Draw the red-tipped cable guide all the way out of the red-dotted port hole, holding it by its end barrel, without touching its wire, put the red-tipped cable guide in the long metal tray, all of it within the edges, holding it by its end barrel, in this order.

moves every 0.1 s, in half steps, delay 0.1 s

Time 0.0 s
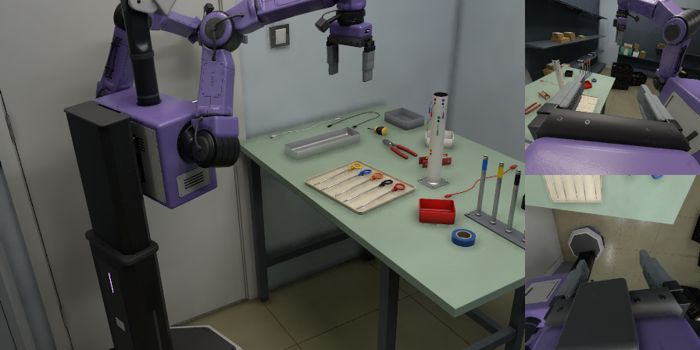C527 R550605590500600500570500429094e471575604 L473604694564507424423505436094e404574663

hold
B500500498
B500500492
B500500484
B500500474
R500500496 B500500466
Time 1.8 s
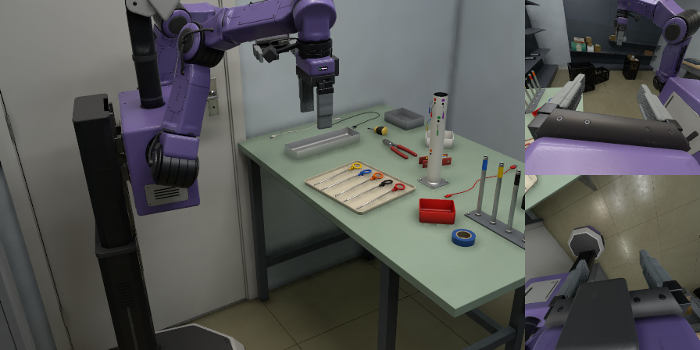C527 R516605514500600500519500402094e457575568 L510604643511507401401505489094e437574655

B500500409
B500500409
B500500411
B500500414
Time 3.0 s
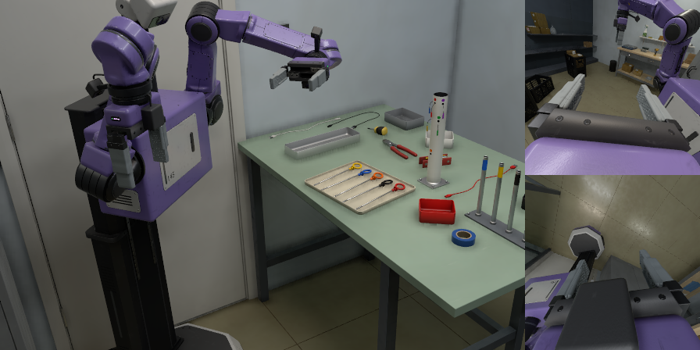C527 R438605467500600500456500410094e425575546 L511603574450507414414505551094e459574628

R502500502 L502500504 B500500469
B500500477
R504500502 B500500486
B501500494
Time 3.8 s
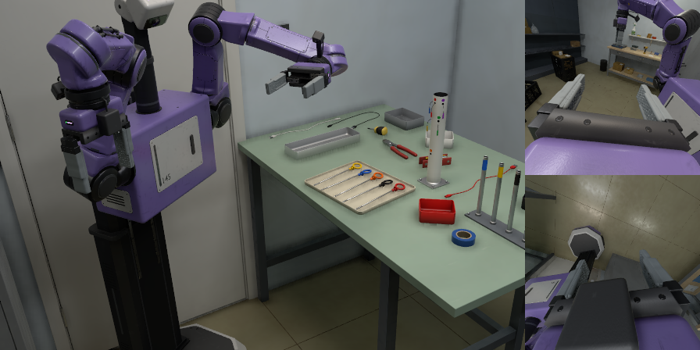C527 R429604463500600500449500414094e426575541 L511603564442507419419506558094e467574621

B557500501
B564500500
B568500500
B567500500
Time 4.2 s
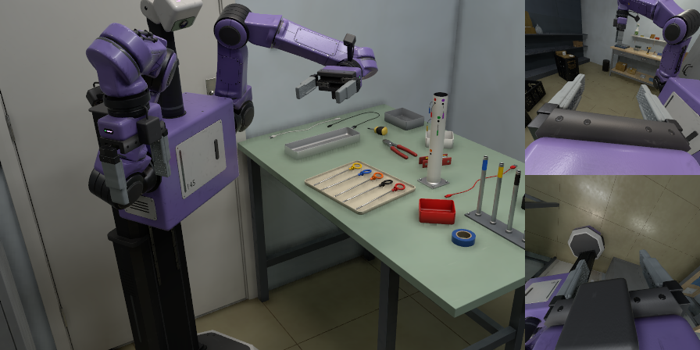C527 R451605450500600500449500414094e447575529 L532604551442507419419505558094e488574609

B564500500
B557500500
B548500500
B536500500
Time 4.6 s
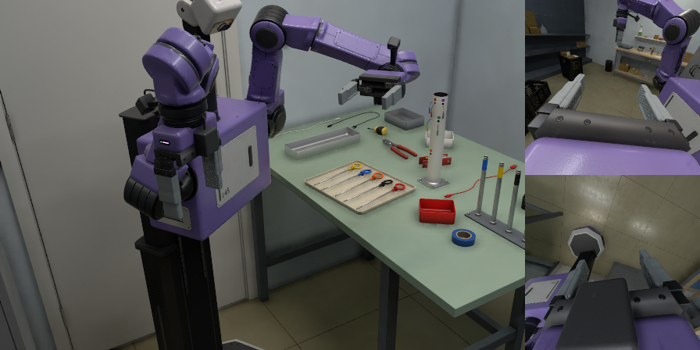C527 R472605437499600500449500414094e467575517 L554604538442507419419505558094e508574597

B522500500
R491498505 B508500501
B500500508
B499500520
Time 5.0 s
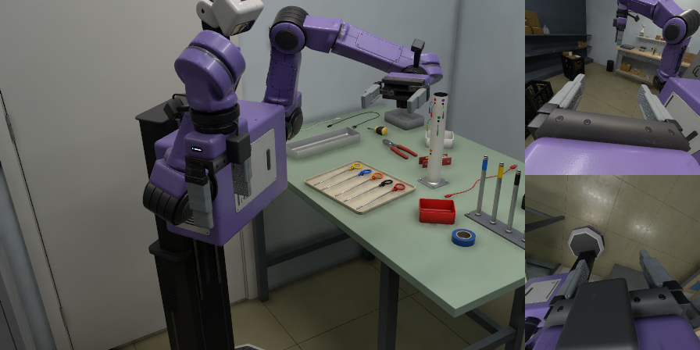C527 R479605433499600500449500414094e472575514 L560604534442507419419505558094e512574594

R500498504 B500500533
L508502501 B500500545
B500500556
L504500504 B500500565
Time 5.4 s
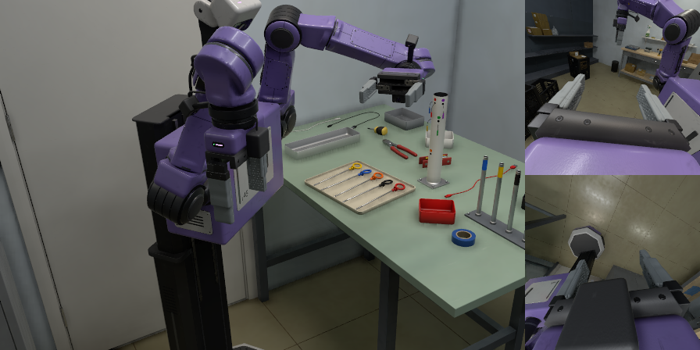C527 R492605436500600500457500410094e479575516 L563604545451507413413505550094e510574601

R498498504 B500500572
B500500578
R502500500 B500500583
R504500500 B500500586
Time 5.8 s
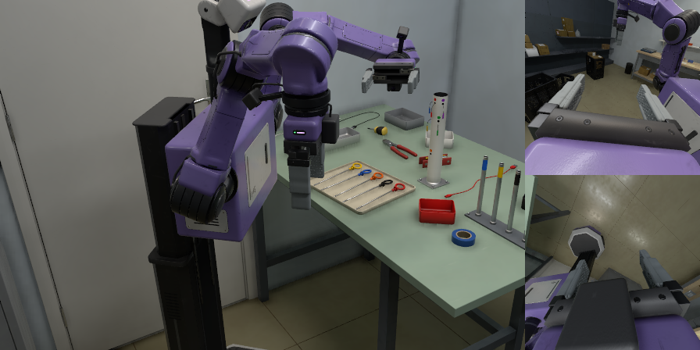C527 R523605448500600500480500402094e492575522 L567603570472507404404505528094e504574611

B500500586
L498500502 B500500585
B500500581
B500500576
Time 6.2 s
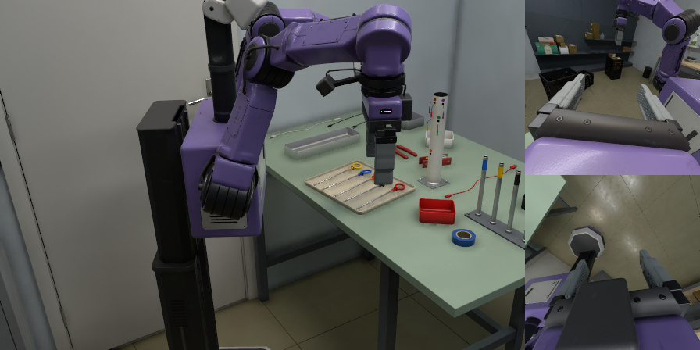C527 R549605465500600500500500400094e504575531 L567604593492507401400505508094e494574621

B500500568
B500500560
R498500498 L500500496 B500500550
B500500539
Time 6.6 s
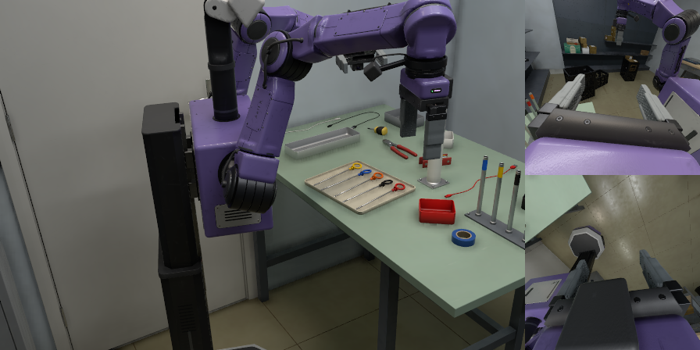C527 R568605483500600500519500402094e511575539 L562604613511507401401505489094e486574626

B500500527
R498500496 B500500514
L500500496
hold
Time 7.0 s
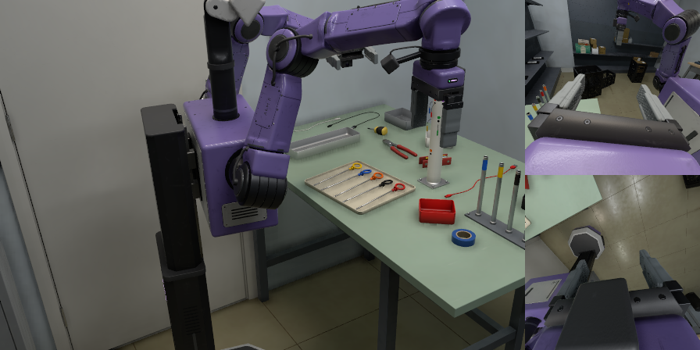C527 R574605491500600500525500403094e512575542 L559604619518507402402505483094e484574627

hold
hold
R498500500
hold
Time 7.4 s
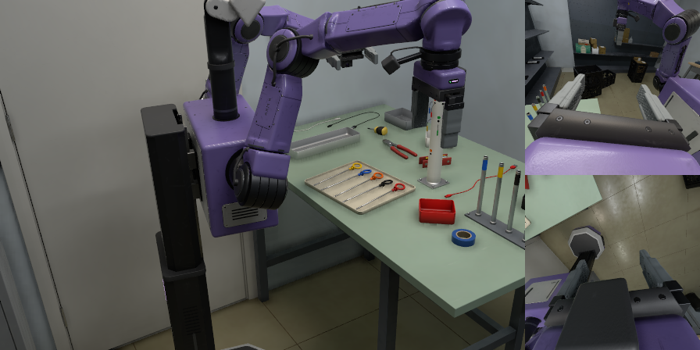C527 R574605490500600500525500403094e512575542 L559604619517507402402505483094e484574627

hold
hold
hold
hold
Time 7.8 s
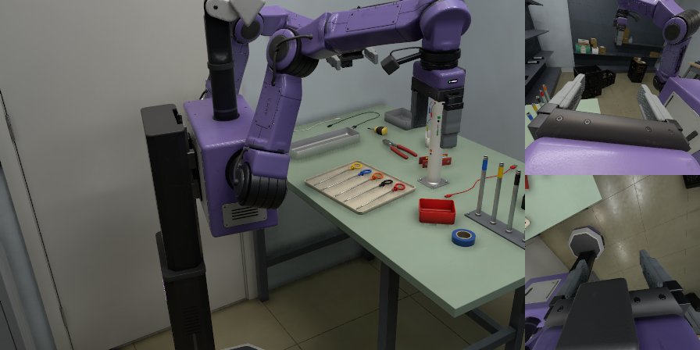C527 R573605490500600500525500403094e512575542 L559604619517507402402505483094e484574627

hold
L502500500
L506502499498498498500
L513504495496498498500e503500506
L519506494494496495500e505500513
L525508493493494493500e506498519
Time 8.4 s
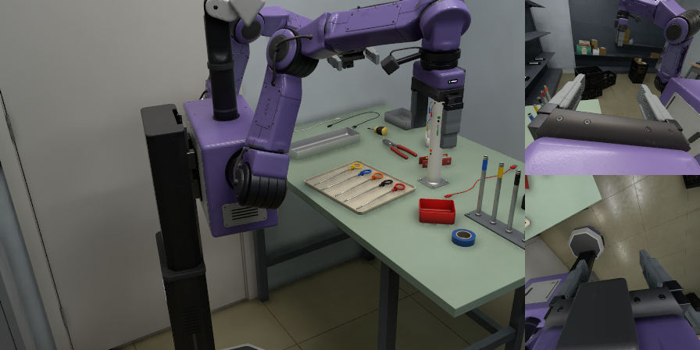C527 R573605490500600500525500403094e512575542 L561604618518505402402506482094e484574628

L533512491491490491500e510500521
L541516490491488489500e512500523
L548524487493486489500e515502528
L554530486495482487500e515502532
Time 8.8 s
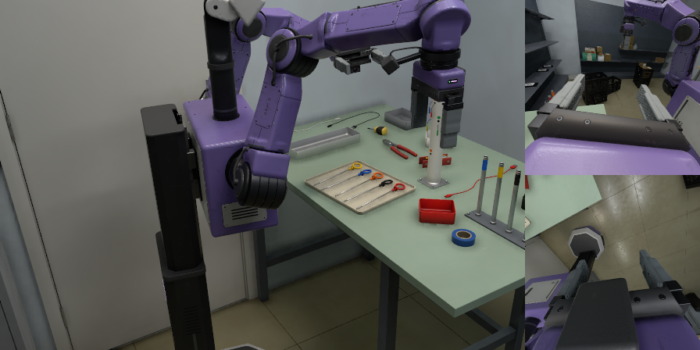C527 R573605490500600500525500403094e512575542 L567607616524499403404511476094e487574632

L560540484497480486500e516504536
L564548485504476484500e518506540
L566560483510474481500e520508542
L566570481516474480500e519508544
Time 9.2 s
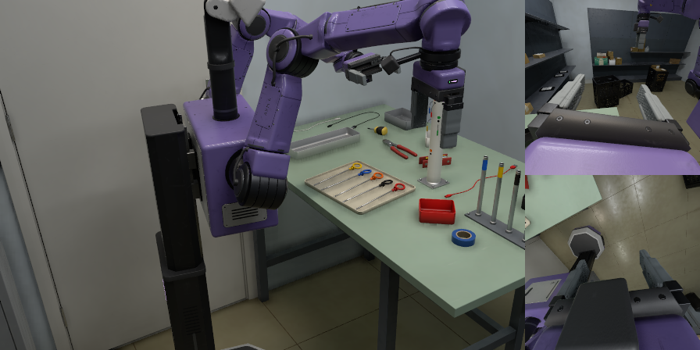C527 R573605490500600500525500403094e512575542 L578614614536496407409519464094e490575639

L567580479524474478500e521510546
L563588476533474477500e521512550
L559594478543474474500e519514552
L552600479551478473500e518516554
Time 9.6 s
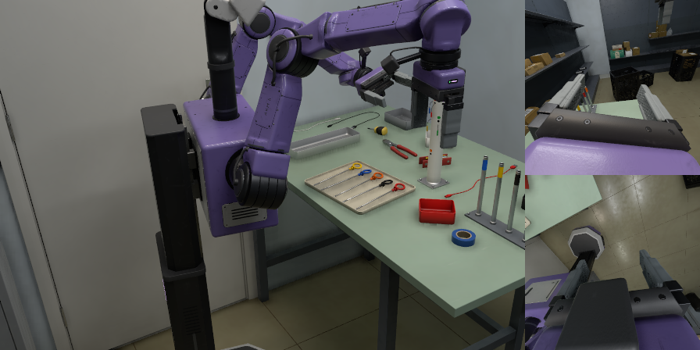C527 R573605490500600500525500403094e512575542 L589628610549505413418538456094e494577647

L546602481559482470500e518520554
L540602484566486469500e518522554
L533598489572492467500e516524556
L526592499578496466500e514526556
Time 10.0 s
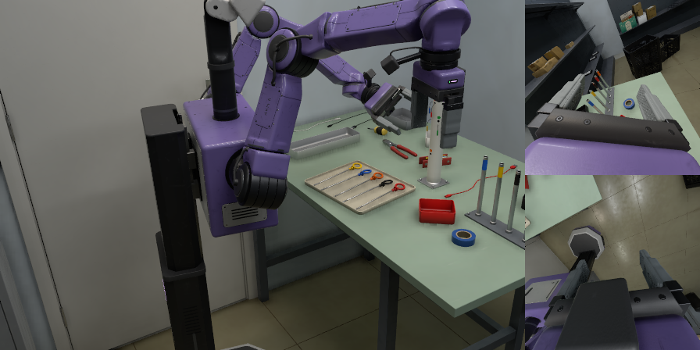C527 R573605490500600500525500403094e512575542 L596646607559525423431565468094e497581657

L523584507584500465500e512528558
L520574516586504463500e510530555
L520562524588508465500e510530555
L518548536590510465500e508532553
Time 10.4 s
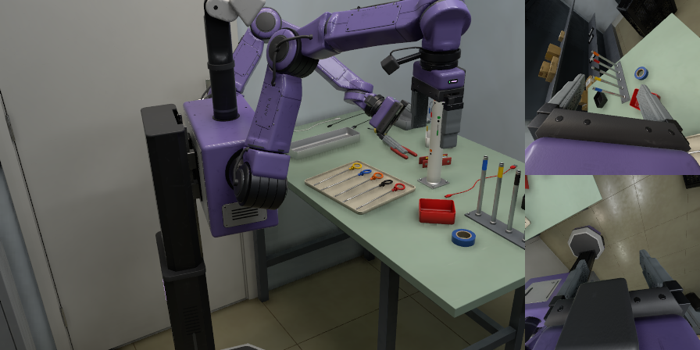C527 R573605490500600500525500403094e512575542 L600659609566546440448585507094e499587667

L519536544590512469500e506532553
L518524554590512471500e503534549
L516514562587510477500e503534547
L515504570585510479500e499534546
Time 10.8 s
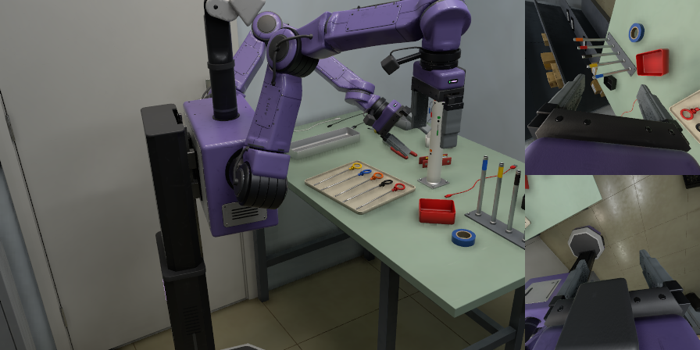C527 R573605490500600500525500403094e512575542 L603664617571559463464576554094e500592675

L512494576578508482500e497532544
L510488577574506488500e498532540
L506484579569504491500e496530536
L502482577565502495500e497530532
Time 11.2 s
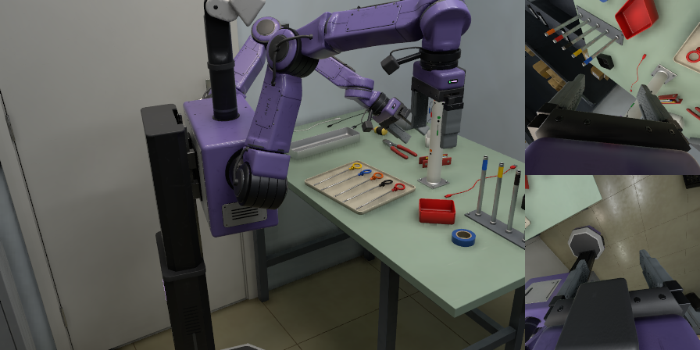C527 R573605490500600500525500403094e512575542 L605663630576564488473548583094e500598683

L498480574559500498500e495526530
L495480570550498501500e495524526
L493480566544498503500e496520522
L492482559538498504500e496520520
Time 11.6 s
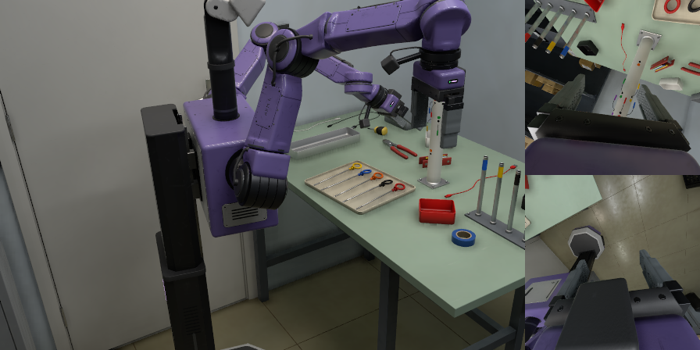C527 R573605490500600500525500403094e512575542 L604659642576565508473520594094e499602688

L491484549532498505500e496516516
L492486541526496505500e497514514
L493490529518496504500e499510508
L496494522512498503500e499506506
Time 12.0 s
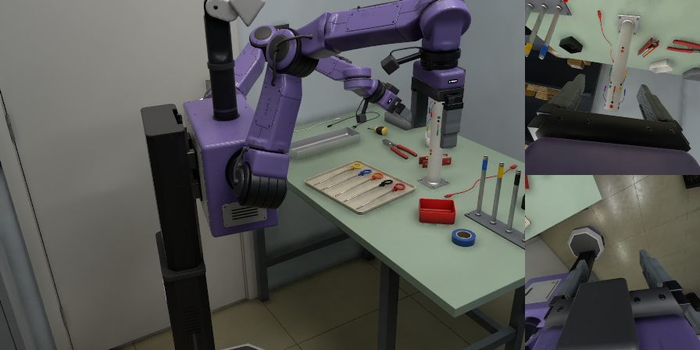C527 R573605490500600500525500403094e512575542 L603657650574564520472503596094e498605690

Le500502502
L499498506504500500500
hold
hold
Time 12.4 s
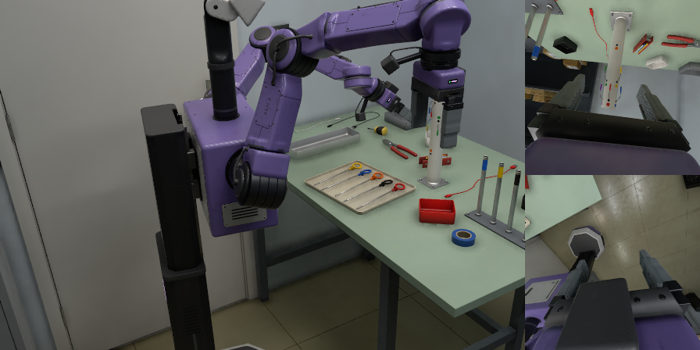C527 R573605490500600500525500403094e512575542 L603656651573564522472500596094e498605691

hold
L512506503500498500460
L525512507500498500460
L547520515500498500460
